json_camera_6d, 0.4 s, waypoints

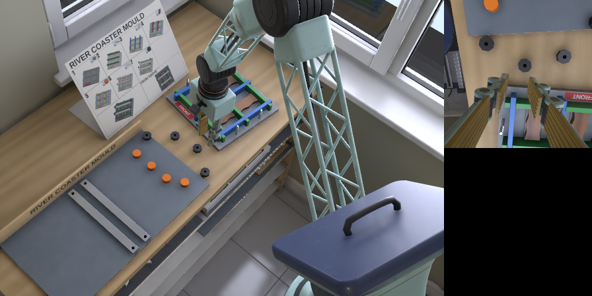R -47 -45 1717, -9 54 84, -62 -69 38, 39. Camera 2289, 9 -55 -83
{"arm": {"position": [-0.047, -0.045, 1.717], "rotation": [-0.782, 0.483, -0.394, -0.617, -0.691, 0.377], "gripper": 0.039}}

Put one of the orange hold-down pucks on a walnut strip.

{"arm": {"position": [-0.116, 0.082, 1.645], "rotation": [-0.824, 0.427, -0.373, -0.560, -0.718, 0.414], "gripper": 0.039}}
